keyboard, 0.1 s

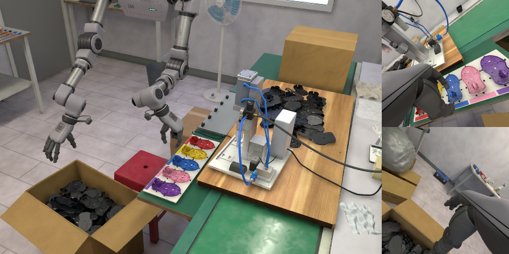R -535 913 1215, -9 99 5, -52 0 -85, 96, tips 15 -12 123, 26 105 124, 5 106 125, -16 106 122, -40 102 103. L -66 840 1202, -13 99 7, -97 -14 22, 21, tips 15 -22 124, 23 -72 126, 5 -44 74, -11 -40 66, -27 -38 59. Base. Camera 963, 1 53 85, 100 -2 0

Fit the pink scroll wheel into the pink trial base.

esc
